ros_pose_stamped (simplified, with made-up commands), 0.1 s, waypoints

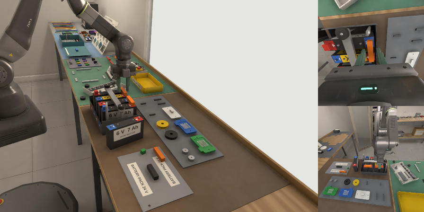R 526 -167 968, 0 0 -100, 97 -25 0, 32. Base. Camera -27 -1010 1433, 60 64 -48, 75 -66 8
pose: {position: {x: 0.5258, y: -0.1666, z: 0.9682}, orientation: {x: -0.792, y: -0.611, z: 0.001, w: 0.000}}
gripper: {position: 0.0320}
base: {forward: 0.0000, left: 0.0000, turn_left: 0.000}

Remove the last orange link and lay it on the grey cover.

pose: {position: {x: 0.5251, y: -0.1665, z: 0.9636}, orientation: {x: -0.791, y: -0.612, z: 0.000, w: -0.002}}
base: {forward: 0.0005, left: -0.0004, turn_left: 0.000}
